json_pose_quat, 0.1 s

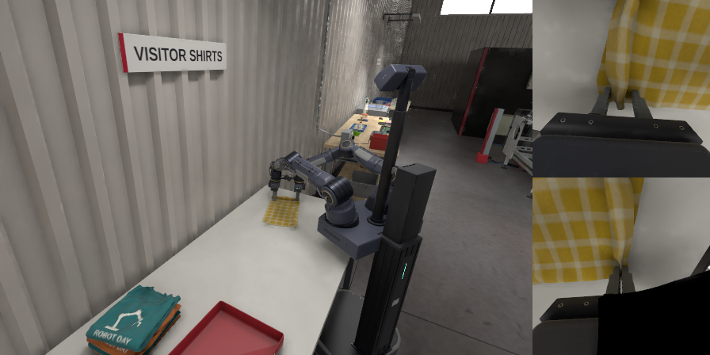R 567 26 25, 0 0 -100, 76 -65 0, 3. L 665 142 14, -3 3 -100, -76 65 4, 38. Base. Camera -775 1093 889, 79 -48 -39, -51 -86 4
{"right": {"position": [0.567, 0.026, 0.025], "rotation": [0.002, -0.909, -0.416, 0.000], "gripper": 0.003}, "left": {"position": [0.665, 0.142, 0.014], "rotation": [0.009, 0.419, -0.908, -0.019], "gripper": 0.038}, "base": [0.000, 0.000, 0.000]}

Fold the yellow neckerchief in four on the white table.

{"right": {"gripper": 0.006}, "left": {"position": [0.666, 0.141, 0.011], "rotation": [0.012, 0.416, -0.909, -0.019], "gripper": 0.041}}
